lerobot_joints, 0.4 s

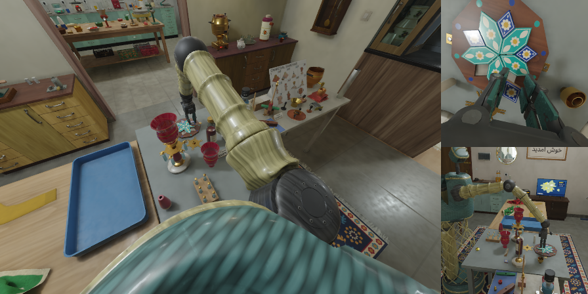R joints 108 19 -12 63 7 -45 -9, 868 -567 89, -1 -1 -100, -31 -95 1, 32. Torso joints 832. Base. Head -48 49. Camera 103 -58 817, 44 -48 -76, -74 -67 0
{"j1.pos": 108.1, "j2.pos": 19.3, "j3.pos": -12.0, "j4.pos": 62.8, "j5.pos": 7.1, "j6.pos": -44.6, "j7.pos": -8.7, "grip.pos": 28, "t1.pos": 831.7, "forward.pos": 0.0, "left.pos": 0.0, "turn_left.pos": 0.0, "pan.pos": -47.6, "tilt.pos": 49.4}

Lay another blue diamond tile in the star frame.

{"j1.pos": 104.5, "j2.pos": 19.4, "j3.pos": -10.4, "j4.pos": 59.6, "j5.pos": 7.5, "j6.pos": -44.3, "j7.pos": -8.9, "grip.pos": 20, "t1.pos": 831.7, "forward.pos": 0.1, "left.pos": 0.0, "turn_left.pos": 0.0, "pan.pos": -47.6, "tilt.pos": 49.4}
